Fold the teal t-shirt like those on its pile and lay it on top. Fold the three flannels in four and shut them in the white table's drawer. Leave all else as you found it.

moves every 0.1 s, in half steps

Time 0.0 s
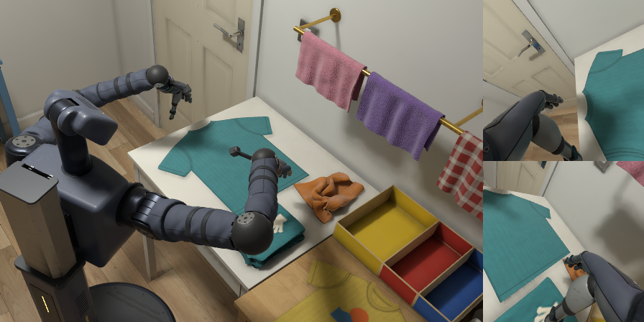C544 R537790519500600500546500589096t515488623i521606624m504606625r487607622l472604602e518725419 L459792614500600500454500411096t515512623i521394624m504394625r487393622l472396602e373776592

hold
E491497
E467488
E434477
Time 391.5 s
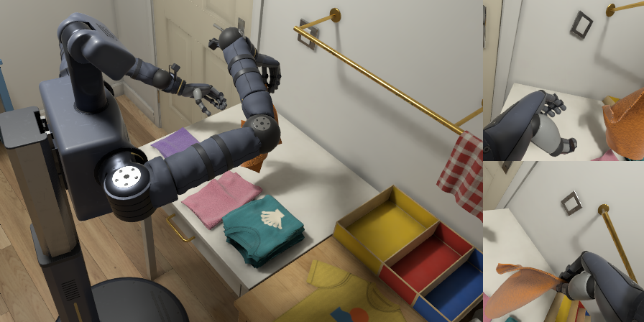C544 R530728559525595481567498575000t515540625i520553626m504551626r487547622l473549609e522700474 L492784605561545435426502432057t515489625i521417625m504417626r487416622l472415610e374729611

hold
hold
hold
hold
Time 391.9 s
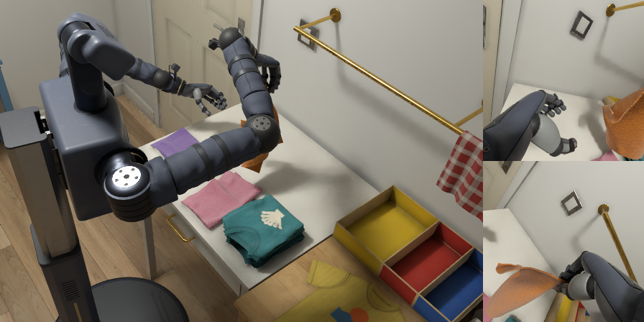C544 R530728559525595481567498575000t515540625i520553626m504551626r487547622l473549609e522700474 L492784605561545435426502432057t515489625i521417625m504417626r487416622l472415610e374729611

hold
hold
hold
hold
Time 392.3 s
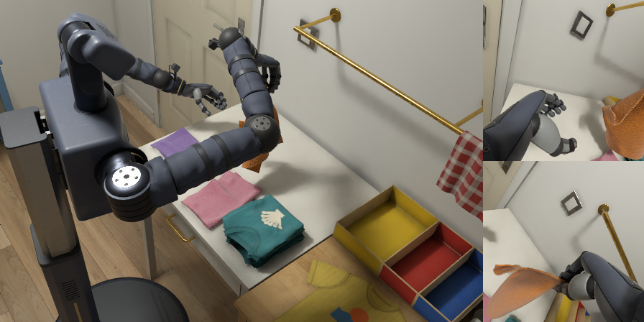C544 R530728559525595481567498575000t515540625i520553626m504551626r487547622l473549609e522700474 L492784605561545435426502432057t515489625i521417625m504417626r487416622l472415610e374729611

hold
hold
L502488482499492494500t500499500i500502500m500502500r500502500
L506476466497486493500t500495500i500505500m500505500r500505500l500508500
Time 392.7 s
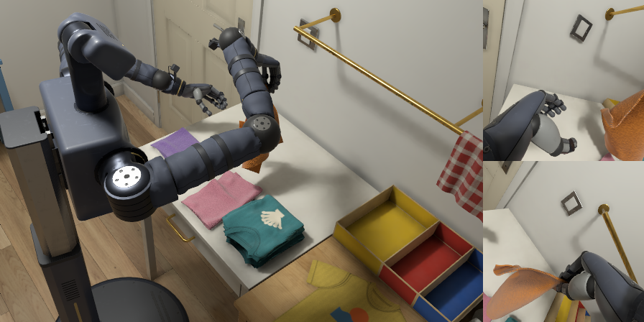C544 R530728559525595481567498575000t515540625i520553626m504551626r487547622l473549609e522700474 L493783603565544437429503429055t515489625i521418625m504418626r487417622l473415610e373731611

L505474457496484495500i500505500m500505500r500505500
L508466452495480489500t500496500i500505500m500505500r500505500l500502499
L509462448493474488500t500496500i500505500m500505500r500505500l500502499e463622426
L512458450493470488500t500496500e479632410
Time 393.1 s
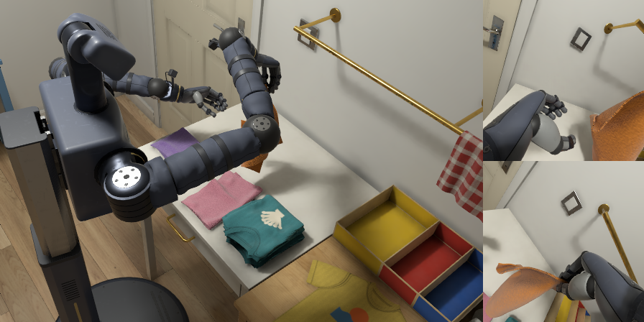C544 R530728559525595481567498575000t515540625i520553626m504551626r487547622l473549609e522700474 L495775593577537447442505419043t515483625i521425625m504425626r487424622l473422609e365749600

L517458451495470487500t500496499m500502499l500502500e500632401
L519462450493470486500t500499500e521626391
L520466453493470485500t500499500
L520470456493472485500
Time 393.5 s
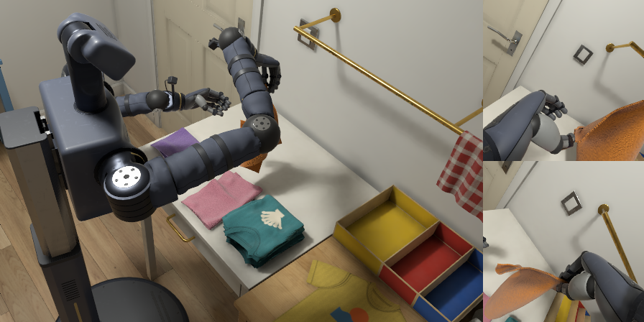C544 R530728559525595481567498575000t515540625i520553626m504551626r487547622l473549609e522700474 L499767584590526465463505407039t515481624i521426625m504426625r488425622l472423609e369776577

L519474458492472487500m500500501
L520480460493470488500
L522482461495470487500e562554370
L522488464493472485500e556534383
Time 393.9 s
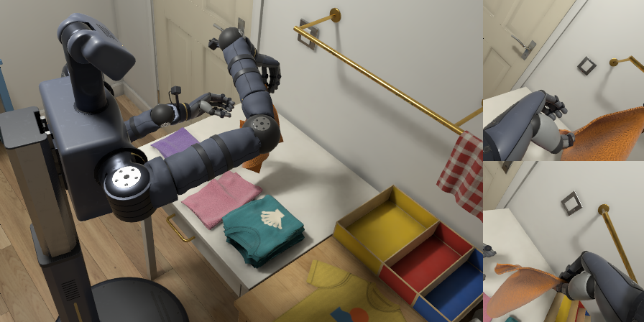C544 R530728559525595481567498575000t515540625i520553626m504551626r487547622l473549609e522700474 L504762576598516485484503401039t515480625i521426625m504426626r488425622l472423609e381791549

L520494470492472487500e551520387
L520498475494480491500e541510419
L522498479e527504468
L525498485e521504505
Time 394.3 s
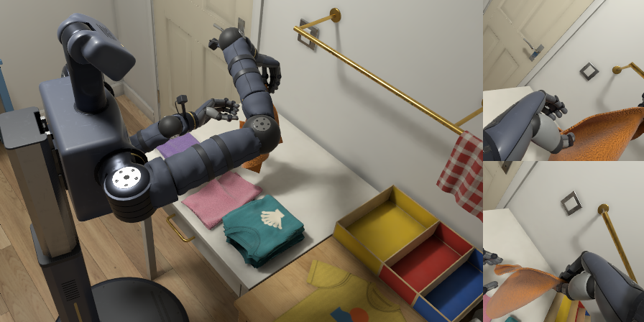C544 R530728559525595481567498575000t515540625i520553626m504551626r487547622l473549609e522700474 L509761571599510496496500400039t515480625i521426625m504426626r488425622l472423609e390794532

L527500489e522504525
L529504493e522502535
L533502498e526500540
L533502501e529500542
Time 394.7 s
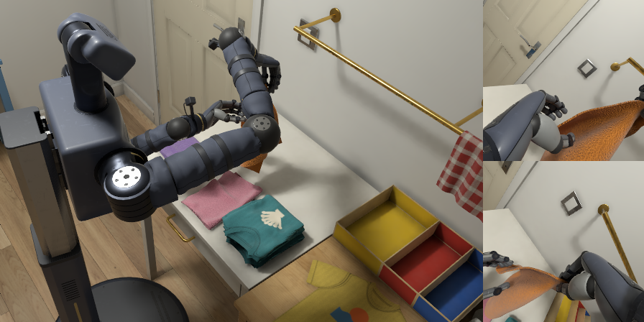C544 R530728559525595481567498575000t515540625i520553626m504551626r487547622l473549609e522700474 L515761570599510496496500400039t515480625i521426625m504426626r488425622l472423609e396795539

L535504505e530498545
L536506508e532496546
L536508510e529494546
L526506508e521494534
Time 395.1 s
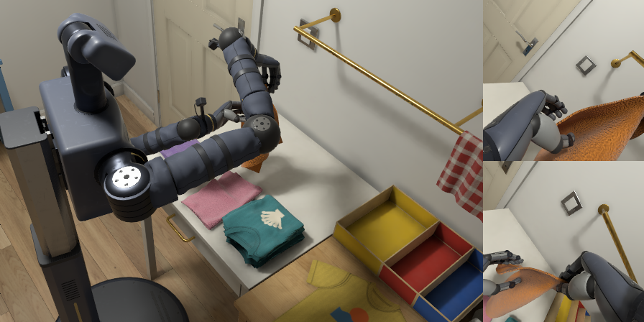C544 R530728559525595481567498575000t515540625i520553626m504551626r487547622l473549609e522700474 L523763572599510496496500400039t515480625i521426625m504426626r488425622l472423609e402794548

Le509496516
L500500500
hold
hold
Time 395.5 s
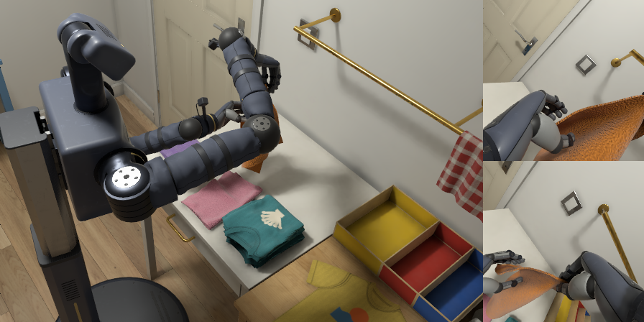C544 R530728559525595481567498575000t515540625i520553626m504551626r487547622l473549609e522700474 L524763572599510496496500400039t515480625i521426625m504426626r488425622l472423609e403793550

hold
hold
hold
hold
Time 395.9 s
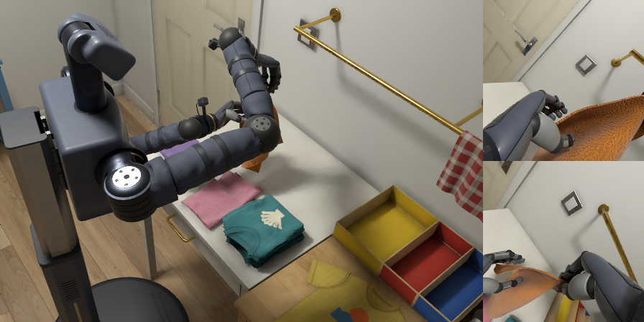C544 R530728559525595481567498575000t515540625i520553626m504551626r487547622l473549609e522700474 L524763572599510496496500400039t515480625i521426625m504426626r488425622l472423609e403793550

hold
hold
hold
hold
hold
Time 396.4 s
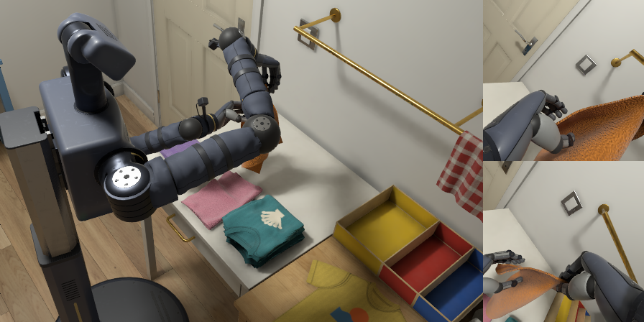C544 R530728559525595481567498575000t515540625i520553626m504551626r487547622l473549609e522700474 L524763572599510496496500400039t515480625i521426625m504426626r488425622l472423609e403793550

Lt500494500i500506500m500507500r500506500l500506500
Lt500488500i500512500m500513500r500512500l500512500e499498509
Lt500488500i500512500r500512500l500512500
Lt500494499i500503499m500502499r500507500l500507500e500498510
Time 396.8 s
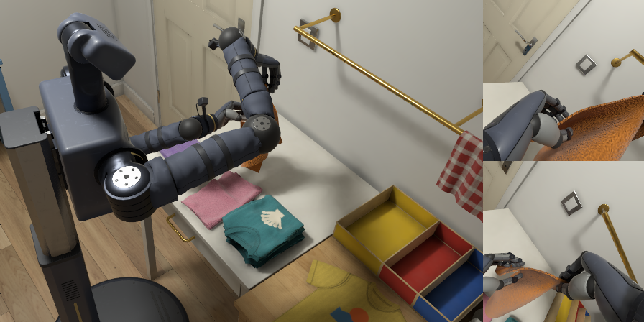C544 R530728559525595481567498575000t515540625i520553626m504551626r487547622l473549609e522700474 L524763572599510496496500400016t515469625i521438625m504438626r487437622l472435609e403793551

Lt500501500i500501500m500502500r500503500l500504500
Lt500498499i500502499m500502499r500504500l500504500
Lt501488496i499508498m500505498r500505500l500505500
Lt500501500i500499500m500501500r500502500l500502500
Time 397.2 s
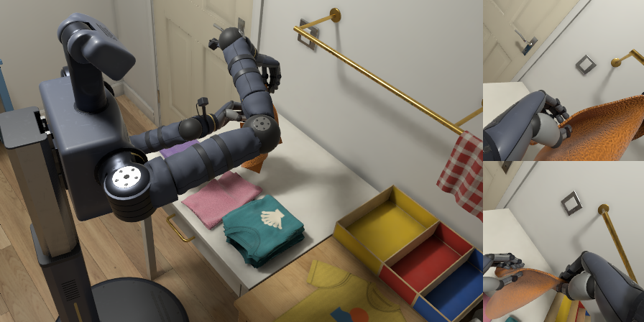C544 R530728559525595481567498575000t515540625i520553626m504551626r487547622l473549609e522700474 L524763572599510496496500400010t515465623i521441624m504440624r487441622l472440609e403793552

Lt500499500i500499500r500501500l500501500
Lt500494499i500502500m500502500r500501500
Lt502484495i500508498m500504498
Lt500504501i500497501m500499500r500499500l500499500
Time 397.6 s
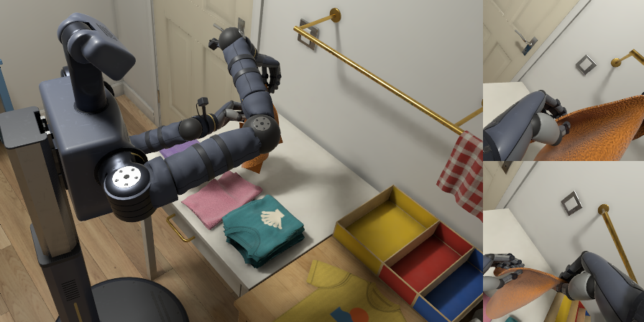C544 R530728559525595481567498575000t515540625i520553626m504551626r487547622l473549609e522700474 L524763572599510496496500400001t516458622i521443624m504443624r487443622l472441609e403793552

Lt499505502i500497501m500499501r500501500l500501500
Lt500500501i499500500m500500501r500502500l500502500
Lt500495499m500502500
Lt500497499e498498511
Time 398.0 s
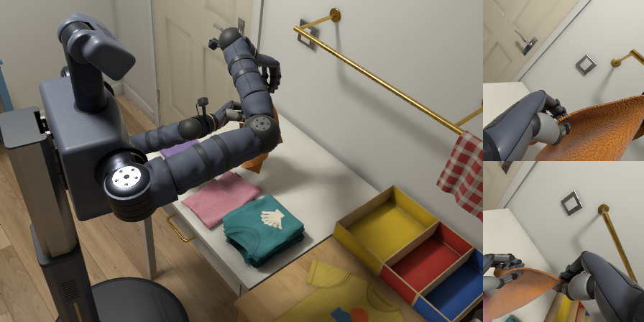C544 R530728559525595481567498575000t515540625i520553626m504551626r487547622l473549609e522700474 L524763572599510496496500400003t516460623i520441624m504442625r487445622l472443609e403793552

L497502501t500501500i501501500r500501500l501501500e497498515
Lt500503501i501500501e498498511
L497502501i501499501l500501500
L497502498t500502501r500501500
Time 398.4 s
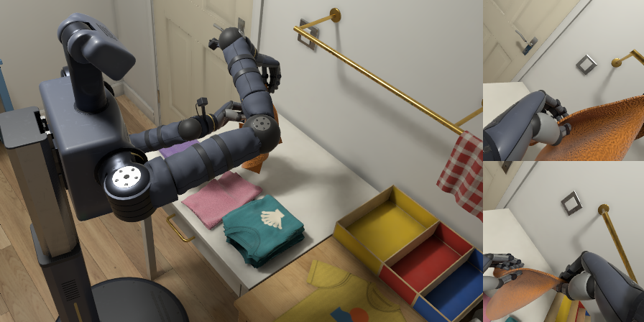C544 R530728559525595481567498575000t515540625i520553626m504551626r487547622l473549609e522700474 L523763573599510496496500400005t516462623i521441625m504443625r487445622l472444609e403793554

L497506498l500501500
L496514499
L493524500
L494530498t500501500r500501500e481502492
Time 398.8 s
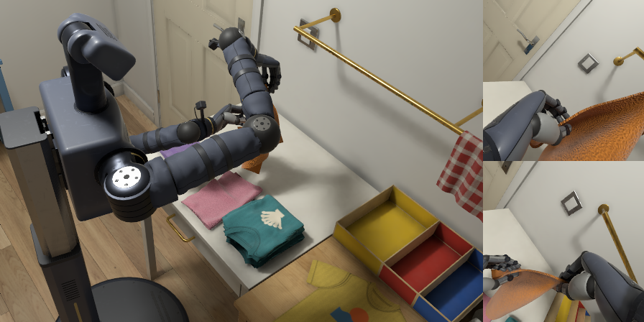C544 R530728559525595481567498575000t515540625i520553626m504551626r487547622l473549609e522700474 L522766572599510496496500400006t515463624i521441625m504443625r487446622l473444609e400793553

L494532498e482502490
L494532498e482502490
L494530498e485502490
L494526498e487502491
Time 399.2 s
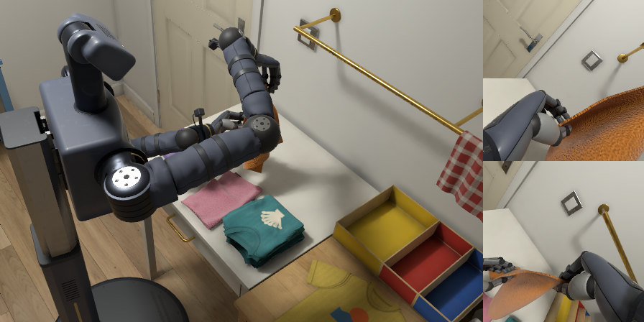C544 R530728559525595481567498575000t515540625i520553626m504551626r487547622l473549609e522700474 L521773572599510496496500400007t515464624i521441625m504443625r487447622l473444609e397793551

L496526499e488500489
L496526499e490500490
L496526499e490500490
L496526499e491502492
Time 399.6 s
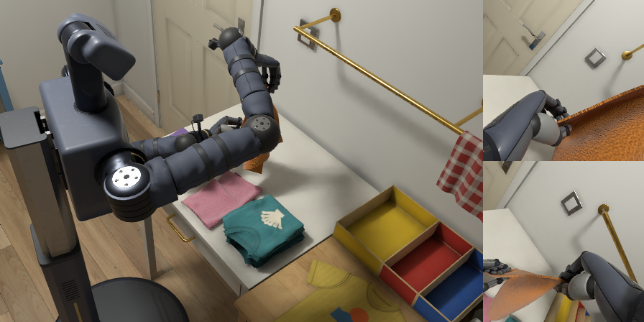C544 R530728559525595481567498575000t515540625i520553626m504551626r487547622l473549609e522700474 L520780572599510496496500400007t515464624i521441625m504443625r487447622l473444609e394793549

L496524499e492502490
L496526499e492502490
L498526499e494500491
L498524499e497500491
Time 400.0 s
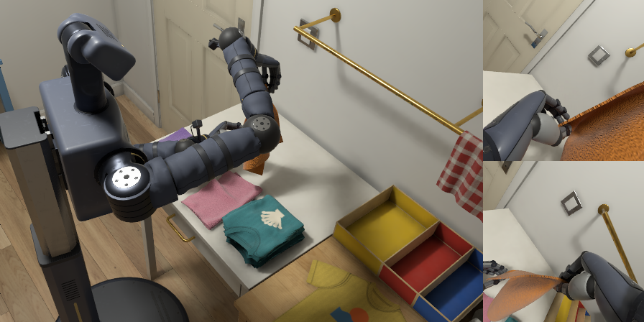C544 R530728559525595481567498575000t515540625i520553626m504551626r487547622l473549609e522700474 L520784572599510496496500400007t515464624i521441625m504443625r487447622l473444609e393794547

L498522499e496500492
hold
hold
hold
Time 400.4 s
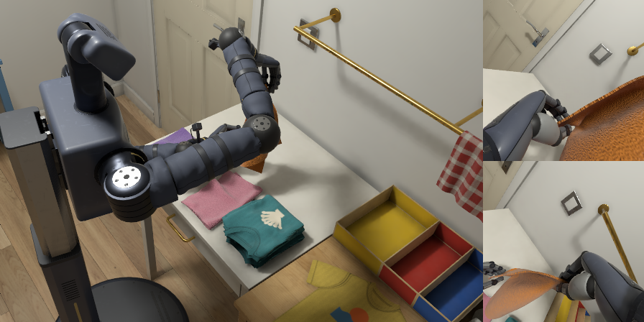C544 R530728559525595481567498575000t515540625i520553626m504551626r487547622l473549609e522700474 L519787572599510496496500400007t515464624i521441625m504443625r487447622l473444609e392794546

hold
hold
L499498502
hold
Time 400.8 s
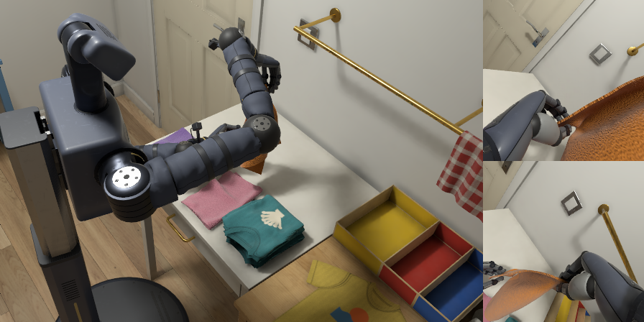C544 R530728559525595481567498575000t515540625i520553626m504551626r487547622l473549609e522700474 L519787572599510496496500400007t515464624i521441625m504443625r487447622l473444609e392794546

hold
hold
hold
hold
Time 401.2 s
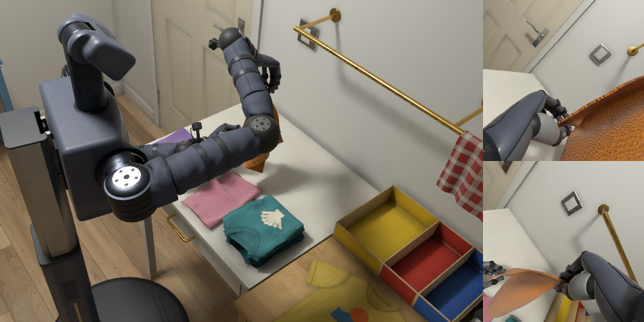C544 R530728559525595481567498575000t515540625i520553626m504551626r487547622l473549609e522700474 L519787572599510496496500400007t515464624i521441625m504443625r487447622l473444609e392794546

hold
hold
hold
hold
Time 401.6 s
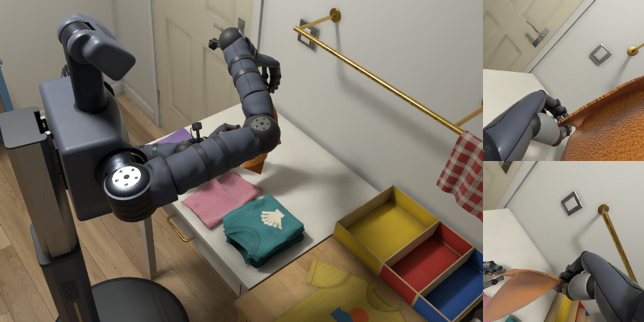C544 R530728559525595481567498575000t515540625i520553626m504551626r487547622l473549609e522700474 L519787572599510496496500400007t515464624i521441625m504443625r487447622l473444609e392794546

hold
hold
hold
hold
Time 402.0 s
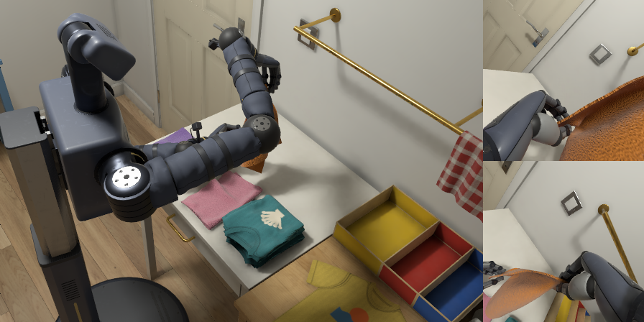C544 R530728559525595481567498575000t515540625i520553626m504551626r487547622l473549609e522700474 L519787572599510496496500400007t515464624i521441625m504443625r487447622l473444609e392794546

hold
hold
hold
hold
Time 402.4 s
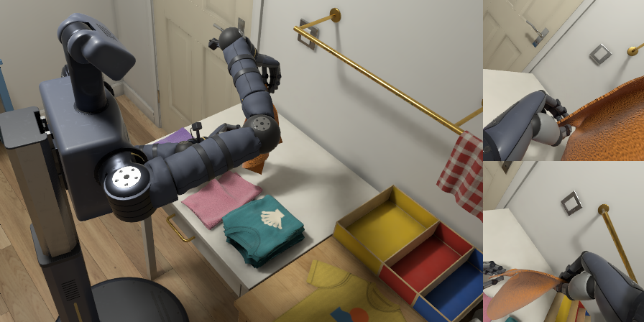C544 R530728559525595481567498575000t515540625i520553626m504551626r487547622l473549609e522700474 L519787572599510496496500400007t515464624i521441625m504443625r487447622l473444609e392794546

hold
L500492500t500498500i500501500m500501500
L500486500t501492498i499504499m500502500
L498486499t501484494i499508497m500504498
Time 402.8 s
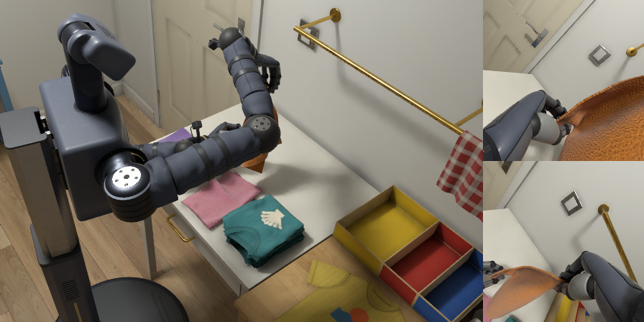C544 R530728559525595481567498575000t515540625i520553626m504551626r487547622l473549609e522700474 L519785572599510496496500400002t516460623i521443625m504444625r487447622l473444609e392794547

L498490499t502480492i499510496m500506498l500501500
hold
L500498500i500510497
Lr500501500l500501500
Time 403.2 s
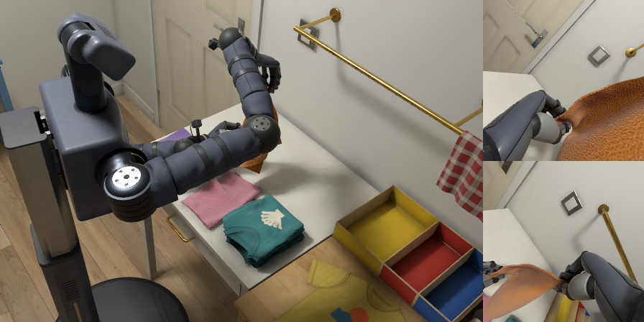C544 R530728559525595481567498575000t515540625i520553626m504551626r487547622l473549609e522700474 L519784572599510496496500400000t516458623i521443625m504445625r487447622l473445609e392794547

Lt502482492m501505498
Li499511496m501505498r500502500l500501500
hold
hold
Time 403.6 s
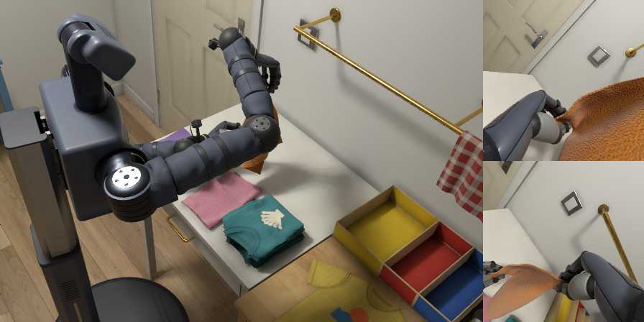C544 R530728559525595481567498575000t515540625i520553626m504551626r487547622l473549609e522700474 L519784572599510496496500400000t516459623i521443625m504446625r487449622l473446609e392794547

hold
Lm500505498
hold
hold
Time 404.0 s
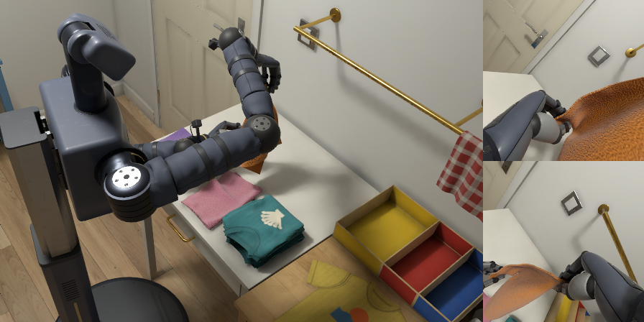C544 R530728559525595481567498575000t515540625i520553626m504551626r487547622l473549609e522700474 L519784572599510496496500400000t516459623i521443625m504446625r487449622l473446609e392794547

R501502498502498501500 L497498505504502505500
R506508495503498502500 L492494512507504515500
R508512491505498503500 L490490515511508522500
R507514493505498503500 L490490515512510525500
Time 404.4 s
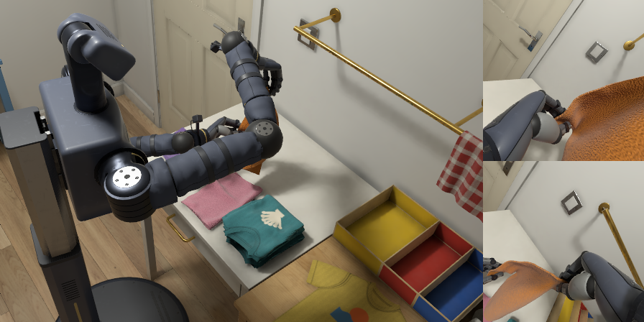C544 R531730558523596484566497575000t515540625i520553626m504551626r487547622l473549609e524702472 L517783574597522493491506401000t516459623i521443625m504446625r487449622l473446609e391792554

R507512493505498503500 L490488515512510525500
R508514491505500503500 L490488515512510525500l500501500
R508514491505500503500 L490488515512510525500
R507514493505498503500 L492488516510510524500e503468570
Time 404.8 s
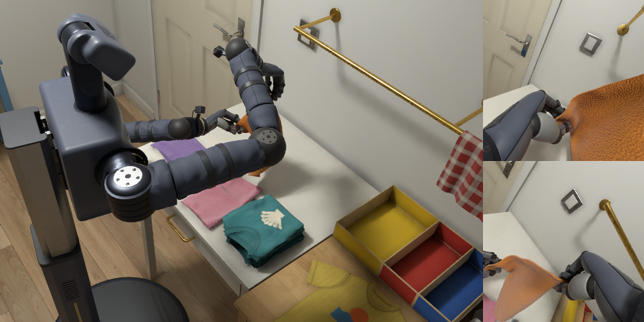C544 R533733557521597487565496576000t515540625i520553626m504551626r487547622l473549609e526705468 L515782577591541489482512402000t516459623i521443625m504446625r487449622l473447609e390787569

R507514493505498503500 L492486516510510524500e506466569
R507516493505498503500 L490486515512510525500e507466561
R508516491505498503500 L490486515512510525500e509466554
R508516491 L493484514513510523500t501481492e513464552
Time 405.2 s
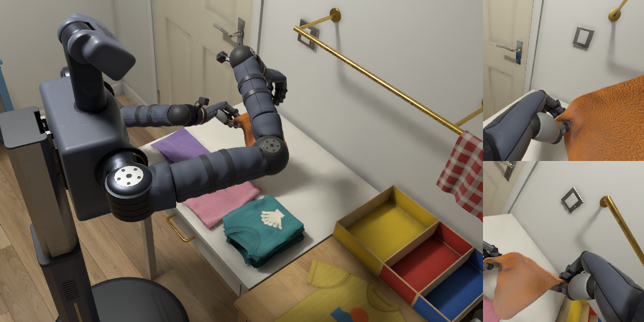C544 R535736555519598491564495577000t515540625i520553626m504551626r487547622l473549609e528708464 L512780581581558486473516405000t516459623i521443625m504446625r487449622l473447609e392780582

R507518493505500503500 L493484514513510523500
R507518493505498503500 L493484514512510525500m500505498
R507518493505498503500 L493484514513512523500
R507518493505498503500 L493482514514516522500i500512496
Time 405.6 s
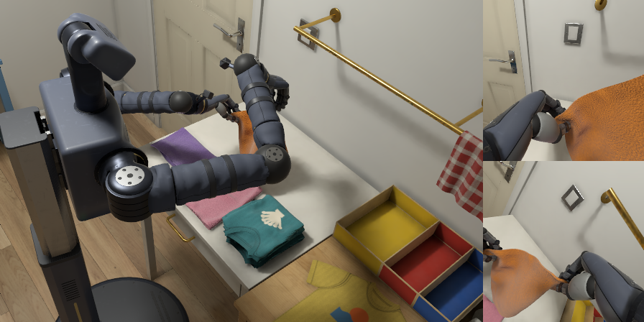C544 R536740554517598495563493577000t515540625i520553626m504551626r487547622l473549609e529712461 L510777584568572487462519410000t516458623i521443625m503446625r487449622l473447609e395772592

R506518492 L493482514514518522500
R507518493503498502500 L493482514517518521500t501481492r500501500
R508520491505500503500 L493482514517518521500m501505498l500501500
R508520491505500503500 L494480513515520520500
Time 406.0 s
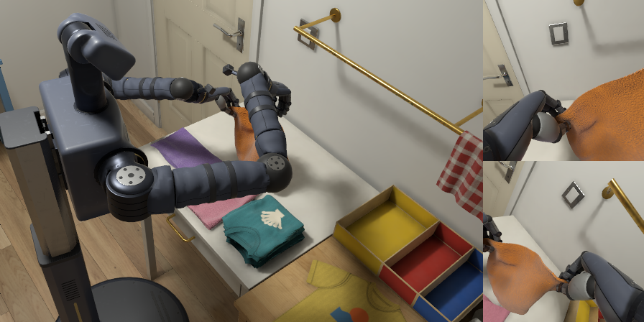C544 R538744553515599497563493577000t515540625i520553626m504551626r487547622l473549609e530716457 L508774587555582487449522417000t517458623i522443625m504447625r487450622l473448609e396763600

R507520493505498503500 L494478513514520522500t501480491
R507522493505498503500 L493478514516518523500
R507522493 L494476515517518521500m500505497
R507522493503500502500 L495476514515520520500
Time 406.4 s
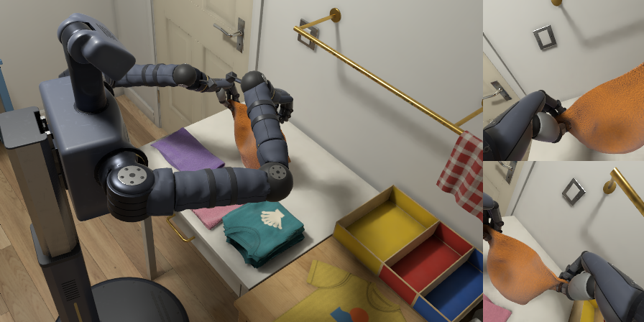C544 R539750551513599501562491578000t515540625i520553626m504551626r487547622l473549609e531720454 L506769590538592492432521430000t517458623i522443625m504447625r487450622l473448609e399755606

R507522493505498503500 L494476513515520520500
R507522493505498503500e502512482 L494476513517518521500
R507524493505498503500e502510482 L495474511517518521500
R506524492 L497472512515520520500
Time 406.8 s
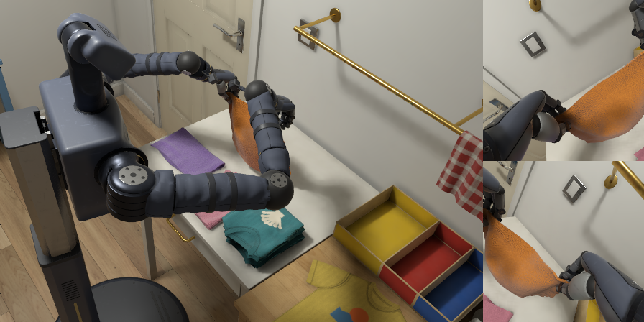C544 R541755550510599504562490578000t515540625i520553626m504551626r487547622l473549609e531723450 L504764593522598499420517443000t517458623i522443625m503448624r487450622l473448609e403748609

R506524492503500502500 L495472514514520522500
R507524493505500503500 L495472514516518523500
R506518495 L497480508513514516500
R502508497502498501500 L498492503
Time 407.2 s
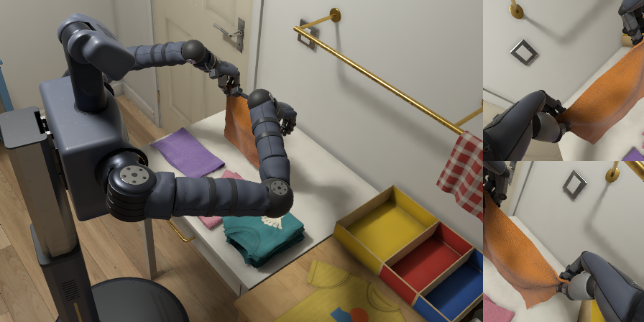C544 R542759549509599507562489578000t515540625i520553626m504551626r487547622l473549609e531726447 L503759596509599507412511454000t517458623i522443625m503448624r487450622l473448609e408743611

L497498501
hold
hold
hold
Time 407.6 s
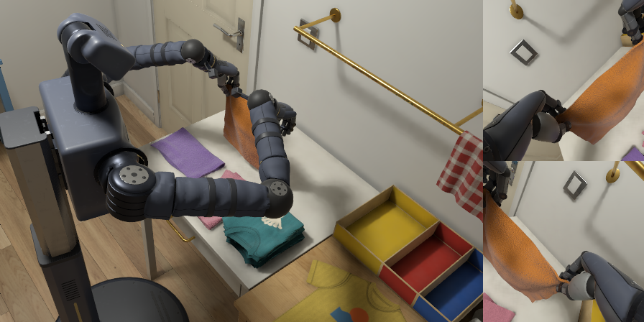C544 R542759549508599507561489578000t515540625i520553626m504551626r487547622l473549609e531726446 L503759596509599507412511454000t517458623i522443625m503448624r487450622l473448609e408743612

L501500498
L501502498
hold
hold
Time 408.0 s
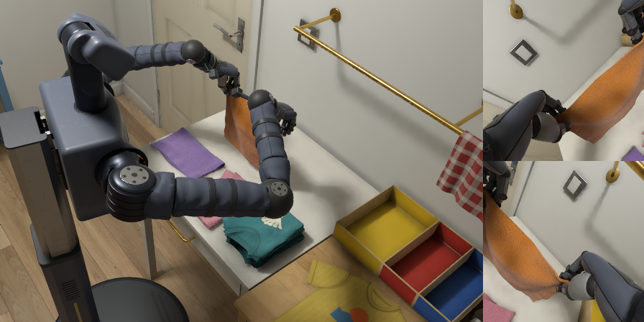C544 R542759549508599507561489578000t515540625i520553626m504551626r487547622l473549609e531726446 L503759596509599507412511454000t517458623i522443625m503448624r487450622l473448609e408743611

hold
hold
hold
hold
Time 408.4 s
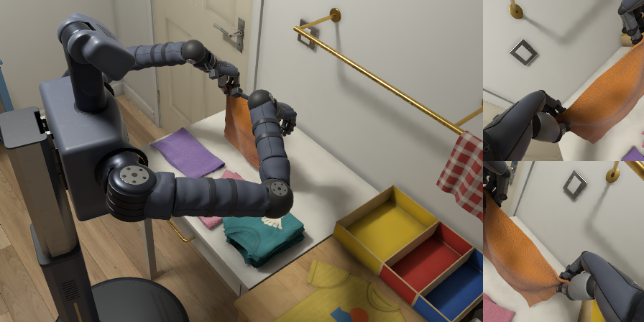C544 R542759549508599507561489578000t515540625i520553626m504551626r487547622l473549609e531726446 L503759596509599507412511454000t517458623i522443625m503448624r487450622l473448609e408743611

hold
hold
hold
hold
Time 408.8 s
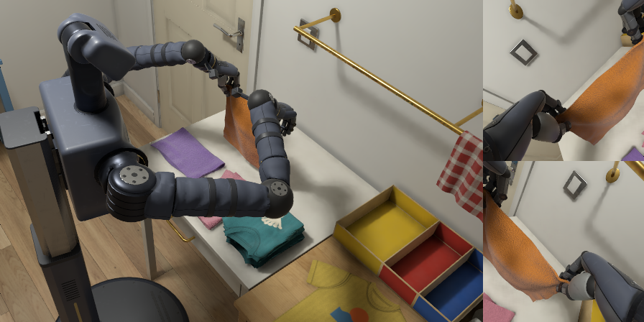C544 R542759549508599507561489578000t515540625i520553626m504551626r487547622l473549609e531726446 L503759596509599507412511454000t517458623i522443625m503448624r487450622l473448609e408743611

hold
hold
hold
hold
